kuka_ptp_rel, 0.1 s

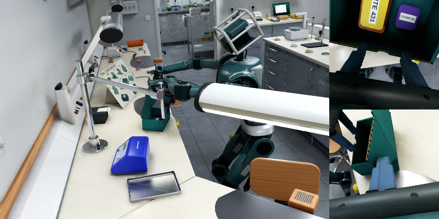R joints 81 52 -83 83 137 -59 -70, 543 -152 1016, 10 84 -53, 99 -11 1, 0. L joints 97 16 -98 96 85 -79 71, 468 1 957, 20 -3 -98, -18 -98 -1, 60. Torso joints 385. Base. Camera 299 1735 1715, 9 -92 -39, -99 -7 -8

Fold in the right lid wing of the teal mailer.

R: PTP_REL {A1 -0.03, A2 0.16, A3 -0.09, A4 1.36, A5 -0.47, A6 0.95, A7 0.88}
R: GRIP(0.4)
L: GRIP(60.4)
